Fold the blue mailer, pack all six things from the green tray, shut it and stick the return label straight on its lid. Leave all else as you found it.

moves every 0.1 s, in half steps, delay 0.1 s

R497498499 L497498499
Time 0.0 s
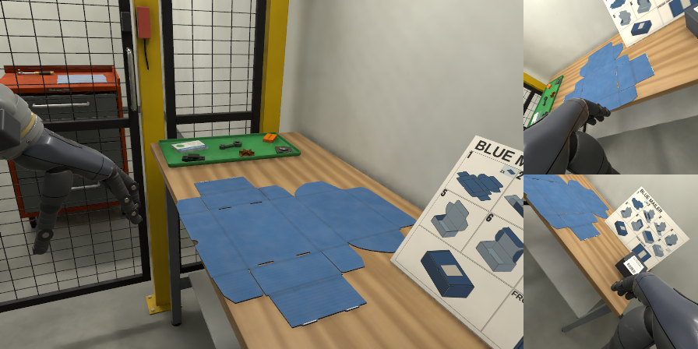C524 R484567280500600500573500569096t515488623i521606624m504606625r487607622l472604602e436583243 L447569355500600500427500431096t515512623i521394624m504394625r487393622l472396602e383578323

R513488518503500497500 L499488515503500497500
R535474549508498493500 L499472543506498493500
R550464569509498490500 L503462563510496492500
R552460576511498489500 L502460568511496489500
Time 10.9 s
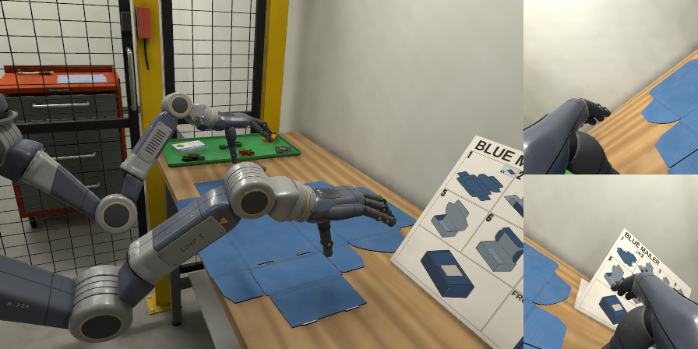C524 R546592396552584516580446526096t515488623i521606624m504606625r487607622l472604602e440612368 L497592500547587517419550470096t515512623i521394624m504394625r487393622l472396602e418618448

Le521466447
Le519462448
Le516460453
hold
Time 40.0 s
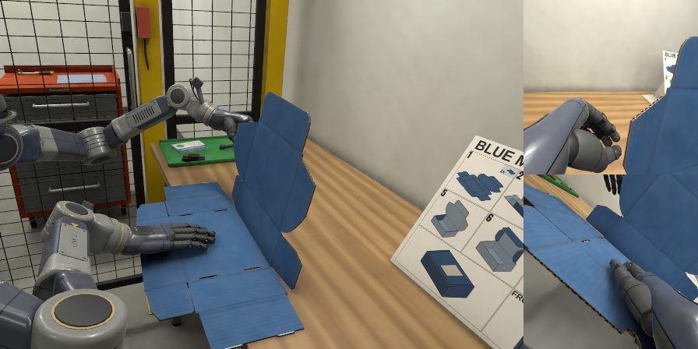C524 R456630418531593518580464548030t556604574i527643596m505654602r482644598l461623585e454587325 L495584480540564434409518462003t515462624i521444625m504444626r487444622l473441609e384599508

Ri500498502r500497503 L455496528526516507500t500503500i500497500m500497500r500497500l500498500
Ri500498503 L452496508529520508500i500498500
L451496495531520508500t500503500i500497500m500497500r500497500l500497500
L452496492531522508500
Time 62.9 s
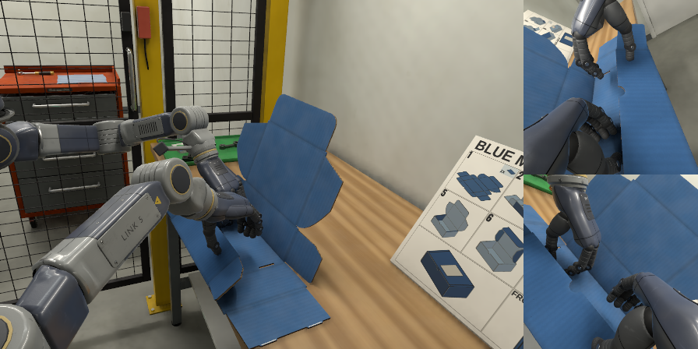C524 R489606408515597517564477573054t516512624i521581625m504581625r488582622l472583609e447574305 L480614441502600500426501568026t512472623i521432624m504430625r487428622l473426609e401589500

R500514500
R486494492502496499500t501507500
R472472483504490499500
R455464476504492499500e478486464
R444470470500498500500t499502499m500501500l500501500e476476464 Lt502502502i500498501
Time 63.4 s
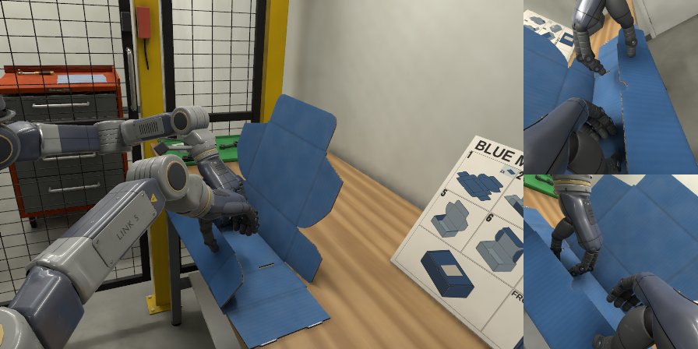C524 R485602406515597518561477575049t517517625i521581625m504581625r488582622l472583609e445572300 L480614441501600500426501568027t513473623i521432624m504430625r487428622l473426609e401589501

R446482465497504503500t499500499
R460490457498508505500t498494500i500502500m500502500r500502500l500502500 Lt502502501
R490490446499514509500t499493500m500501500 Lt502503501
R517486438500522511500t499493500i500502500m500502500r500502500 Lt502504501
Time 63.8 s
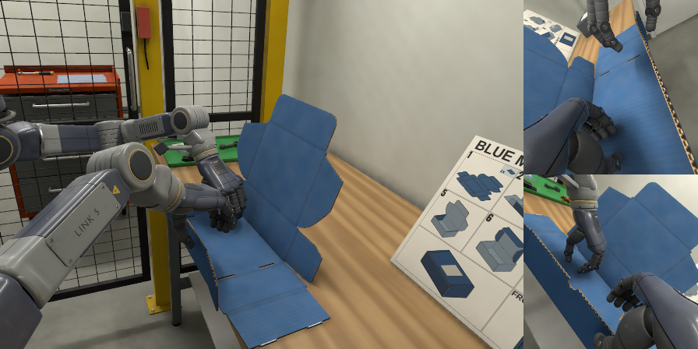C524 R476598399513598516564479574050t516517624i521581625m504582625r488582622l472585609e441569294 L480614441501600500426501568026t513472623i521432625m504430625r487428622l473426609e401589501

R528484434501526508500i500502500r500502500l500501500e469484469
R528484434501526508500t500496500i500502500m500502500r500502500l500502500
R528482434501526508500i500502500m500502500r500502500
R526484439501524508500
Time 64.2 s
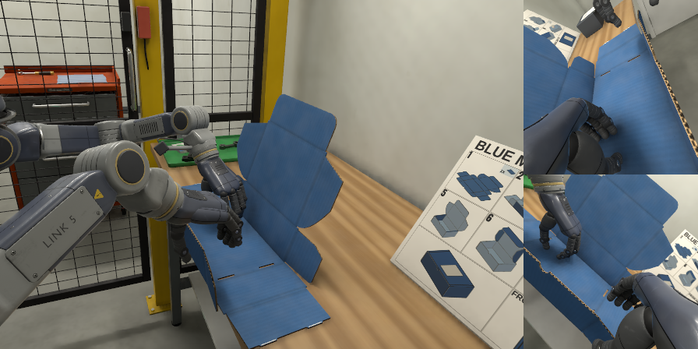C524 R480595384510598515577483561059t515510624i521584625m504584625r488584622l472587609e434567287 L480614441501600500426501568026t513473623i521432625m504430625r487428622l473426609e401589501

R516492462500516506500 Lt502504501
hold
hold
R501500502
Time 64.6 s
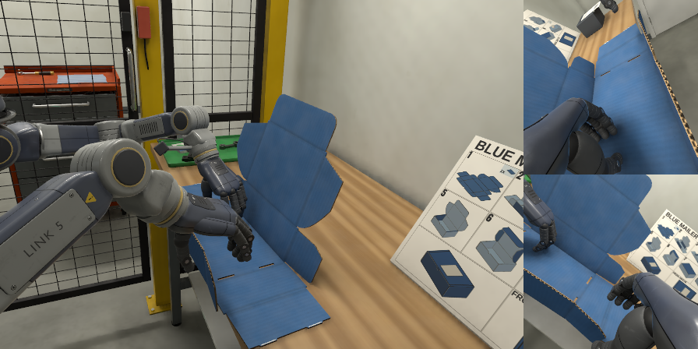C524 R484592376507599515585486551062t515508624i521585625m504585625r488586622l472588609e430567284 L480614441501600500426501568027t513473623i521432625m504430625r487428622l473426609e401589501

R503500501
R510500503500496500500 Li500497501
R516504503499494498500
R513526499500500496500e499514498
